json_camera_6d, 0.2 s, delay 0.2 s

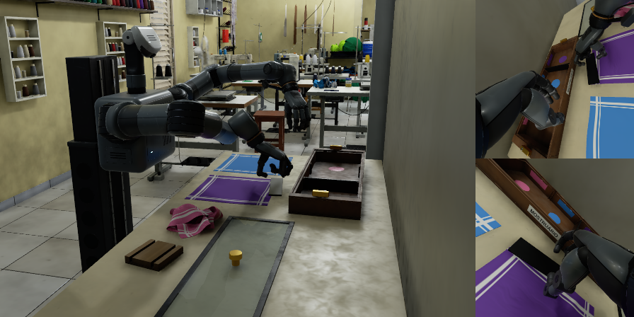R 124 66 1538, 1 97 26, 99 1 -10, 28, tips 18 16 108, 27 77 110, 6 44 74, -13 40 66. L 212 -120 1715, 1 96 26, -41 -24 88, 30, tips 17 -24 124, 26 -70 124, 6 -70 124, -15 -71 121. Base. Camera 501, -1 -97 -26
{"right": {"position": [0.124, 0.066, 1.538], "rotation": [0.102, -0.258, 0.961, 0.995, 0.013, -0.103], "gripper": 0.028, "thumb": [0.018, 0.016, 0.108], "index": [0.027, 0.077, 0.110], "middle": [0.006, 0.044, 0.074], "ring": [-0.013, 0.040, 0.066]}, "left": {"position": [0.212, -0.120, 1.715], "rotation": [-0.914, 0.114, -0.389, -0.405, -0.237, 0.883], "gripper": 0.030, "thumb": [0.017, -0.024, 0.124], "index": [0.026, -0.070, 0.124], "middle": [0.006, -0.070, 0.124], "ring": [-0.015, -0.071, 0.121]}, "base": [0.000, 0.000, 0.000]}

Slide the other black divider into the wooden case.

{"right": {"position": [0.126, 0.070, 1.539], "rotation": [0.133, -0.258, 0.957, 0.991, 0.021, -0.132], "gripper": 0.030, "thumb": [0.017, 0.015, 0.108], "index": [0.027, 0.078, 0.109], "middle": [0.006, 0.044, 0.075], "ring": [-0.013, 0.040, 0.066]}, "left": {"position": [0.212, -0.120, 1.715], "rotation": [-0.914, 0.115, -0.389, -0.405, -0.237, 0.883], "gripper": 0.030, "thumb": [0.016, -0.024, 0.124], "index": [0.026, -0.070, 0.125], "middle": [0.006, -0.069, 0.124], "ring": [-0.015, -0.071, 0.121]}, "base": [0.000, 0.000, 0.000]}
